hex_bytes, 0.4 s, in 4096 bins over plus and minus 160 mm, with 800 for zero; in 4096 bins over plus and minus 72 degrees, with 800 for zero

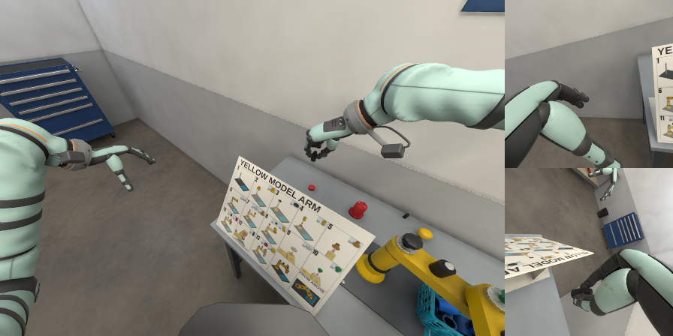R 156 270 325, 7 97 24, -96 0 29, 2, tips 13 29 104, 13 50 106, 6 37 55. L -297 323 312, 42 91 -5, -11 0 -99, 81, tips 13 10 103, 18 -89 104, 3 -90 105. Base. Head 2 40. Camera 632, 0 70 72, 100 0 0

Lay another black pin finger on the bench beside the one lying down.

80E7F17F68007FF800FFF80080080080080080080080080080F8117FD8017FF8010008008008008008008008008008005CF5697FD800800
